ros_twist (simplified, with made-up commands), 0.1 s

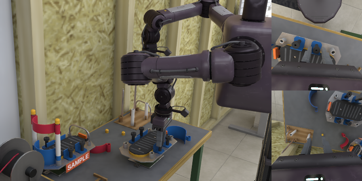R 467 -270 278, 0 0 -100, 0 100 0, 31. L 335 -33 107, 0 -1 -100, 11 99 -1, 31. Base. Camera 114 1161 760, 26 -90 -34, -96 -29 5

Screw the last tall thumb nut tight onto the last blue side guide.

right_twist: {linear: {x: 0.000, y: 0.000, z: 0.000}, angular: {x: 0.00, y: 0.00, z: 0.00}}
right_gripper: {position: 0.031}
left_twist: {linear: {x: 0.000, y: -0.003, z: -0.001}, angular: {x: -0.01, y: 0.02, z: 2.22}}
left_gripper: {position: 0.031}
cmd_vel: {linear: {x: 0.000, y: 0.000}, angular: {z: 0.00}}
